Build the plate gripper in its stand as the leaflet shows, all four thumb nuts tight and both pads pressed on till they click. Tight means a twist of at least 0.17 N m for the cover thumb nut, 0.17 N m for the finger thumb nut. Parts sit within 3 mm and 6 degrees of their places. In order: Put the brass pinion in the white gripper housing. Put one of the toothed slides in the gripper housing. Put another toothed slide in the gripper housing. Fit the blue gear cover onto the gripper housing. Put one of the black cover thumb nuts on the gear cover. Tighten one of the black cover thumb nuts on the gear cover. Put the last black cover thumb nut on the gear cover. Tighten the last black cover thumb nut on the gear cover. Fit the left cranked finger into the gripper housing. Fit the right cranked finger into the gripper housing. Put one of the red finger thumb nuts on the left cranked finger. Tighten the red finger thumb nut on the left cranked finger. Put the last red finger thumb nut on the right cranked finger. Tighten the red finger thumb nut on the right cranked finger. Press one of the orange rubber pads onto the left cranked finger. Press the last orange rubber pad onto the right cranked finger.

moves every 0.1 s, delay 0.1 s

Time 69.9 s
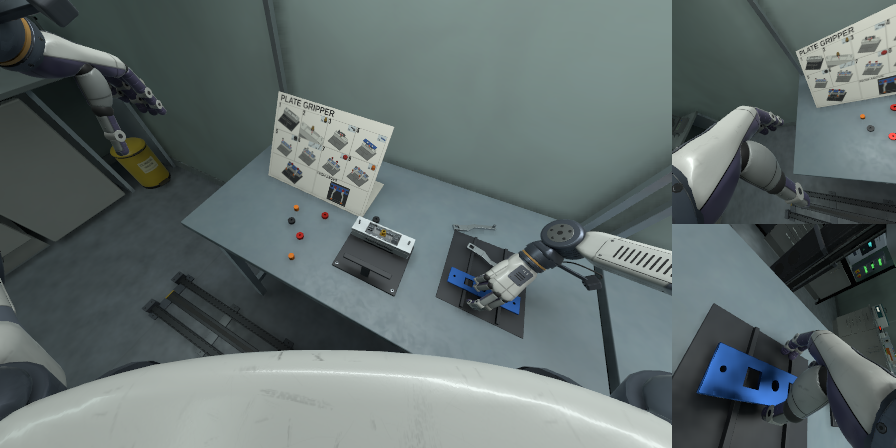C555 R602656301481597518430500429079t515500624i524594625m507594625r490540566l478539559e643563249 L420558339500600500499500400096t515512623i521394624m504394625r487393622l472396602e375571281

R502500503495490493500t500516501i500492501m500493500r500500497l501501498
R503500505493488490500t501522499i499489500m500490499
R503501505492488489500t501518499i499491500m500491499r500500497l501501497
R503500505493488490500t500490499i500503499m500502500r500500502l500500502
R503501504494490492500t499483500l500500502
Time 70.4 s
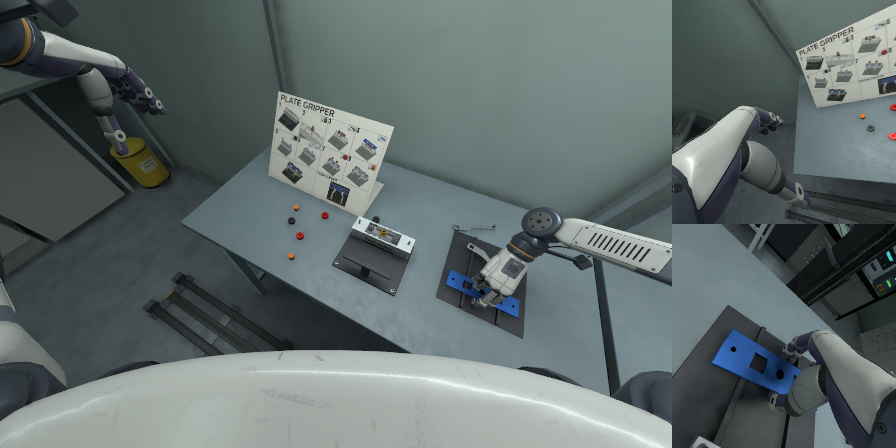C555 R603656302493600506443501418050t516519624i523583626m506585625r491540563l479540557e641566256 L420558339500600500499500400096t515512623i521394624m504394625r487393622l472396602e375571281

R502501503496493494500t499483500i501506500m500505501
R501502501498496496500t500495500i501502500m500501500l500499501
R500501500499498498500t500501500
Ri500499500
R500500500
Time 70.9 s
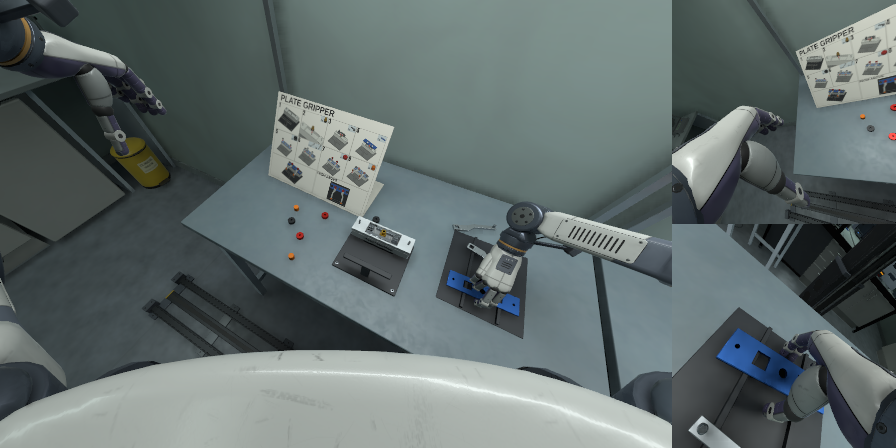C555 R604657303500600501451501413070t515504625i524589625m507589625r491540566l479539560e639568262 L420558339500600500499500400096t515512623i521394624m504394625r487393622l472396602e375571281

hold
hold
R499500498500499500500
R497500495500497500500
R496500494500497500500
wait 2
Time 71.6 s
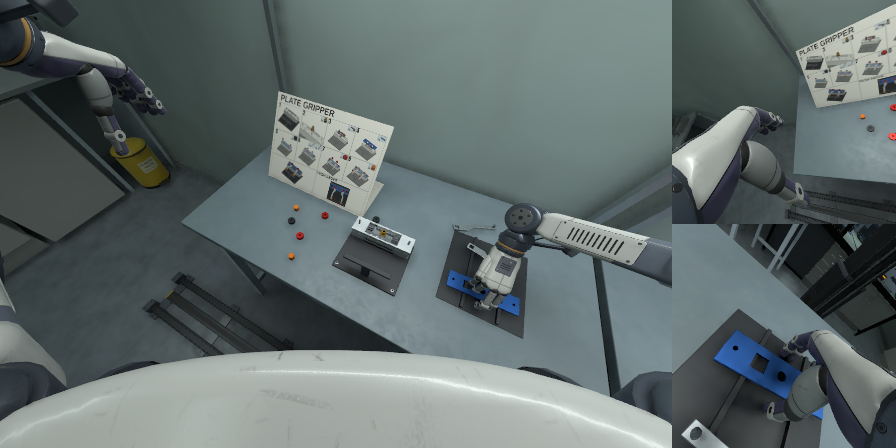C555 R603657302500600501453500411069t515505625i524589625m507589625r491540566l479539560e639568262 L420558339500600500499500400096t515512623i521394624m504394625r487393622l472396602e375571281

hold
Rt500504500i500495500m500495500
hold
Rt500504500i500495500m500495500
Rt500504500i500495500m500495500
Rt500504500i500495500m500495500
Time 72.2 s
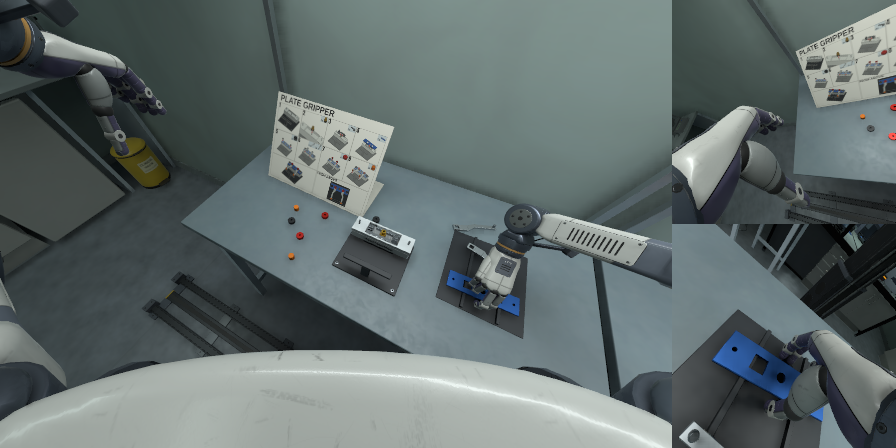C555 R603657301500600500454500411061t515508625i524584625m506584625r491540566l479539560e639568262 L420558339500600500499500400096t515512623i521394624m504394625r487393622l472396602e375571281

Rt500504500i500495500m500495500
Rt500504500i500495500m500495500
Rt500504500i500495500m500495500
Rt500499500i500495500m499500500
Rt500506499i500498499m500498499l500500499
